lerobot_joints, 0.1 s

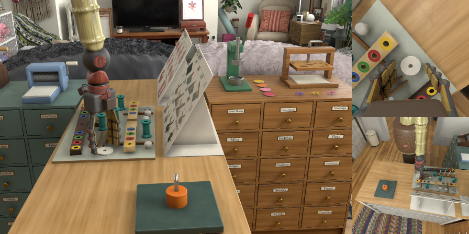R joints -23 41 45 87 0 7 62, 465 190 37, 0 0 -100, -63 -78 0, 73. Torso joints 429. Base. Camera 659 -956 574, 3 93 -37, 100 -4 -1
{"j1.pos": -23.5, "j2.pos": 41.3, "j3.pos": 44.7, "j4.pos": 86.7, "j5.pos": -0.2, "j6.pos": 6.7, "j7.pos": 62.5, "grip.pos": 55, "t1.pos": 428.7, "forward.pos": 0.0, "left.pos": 0.0, "turn_left.pos": 0.0}

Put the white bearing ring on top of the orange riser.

{"j1.pos": -23.4, "j2.pos": 41.9, "j3.pos": 45.0, "j4.pos": 86.3, "j5.pos": -0.1, "j6.pos": 6.2, "j7.pos": 62.4, "grip.pos": 55, "t1.pos": 428.7, "forward.pos": 0.0, "left.pos": 0.0, "turn_left.pos": 0.0}
